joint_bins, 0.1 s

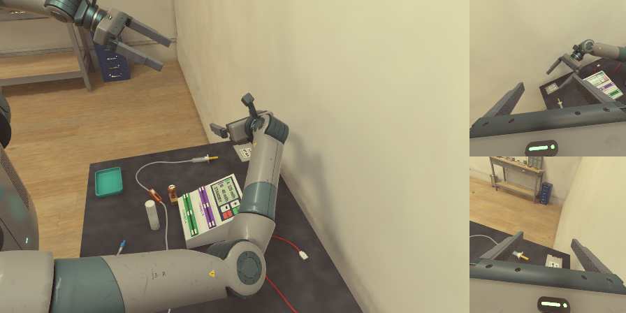R joints 60 4 -50 74 -93 57 -46, 694 225 167, 6 91 -40, 99 -2 10, 128. L joints 13 110 6 140 79 -36 -142, 521 319 383, 79 -35 -50, -46 -88 -11, 128. Torso joints 645. Base. Camera 304 -548 708, 36 70 -62, 89 -46 0

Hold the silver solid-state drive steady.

128 124 129 123 118 137 135 255 128 128 128 128 128 128 128 255 128 128 128 128
